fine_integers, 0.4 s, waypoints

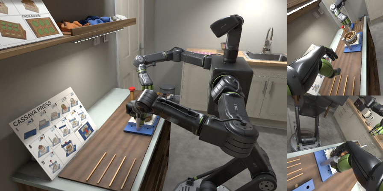R 460 -109 169, -1 -1 -100, -67 75 0, 15, tips 15 30 124, 24 58 125, 6 62 126, -10 40 61, -21 40 55. L 390 333 239, 15 -22 -97, -56 79 -26, 35, tips 15 -22 124, 24 -72 125, 6 -72 125, -10 -40 66, -21 -39 60. Base. Camera 161 1078 699, 25 -88 -40, -96 -27 0
46029,-10860,16902,11142,-29240,38,1509,1527,2973,12387,2415,5762,12485,597,6200,12563,-987,4015,6090,-2104,4022,5494,39018,33255,23855,-9202,29009,-3855,3543,1496,-2168,12414,2392,-7199,12528,635,-7221,12549,-990,-4014,6562,-2137,-3911,5973,0,0,0

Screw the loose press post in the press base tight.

46280,-10927,16990,-1610,-31287,-96,33,1830,5718,11273,2117,4399,11899,528,4479,11755,-982,4111,5727,-2136,4122,5158,39049,33288,23804,-9203,28999,-3847,3570,1479,-2146,12461,2370,-7268,12565,638,-7224,12545,-992,-4021,6572,-2073,-3905,5892,13,-9,-2
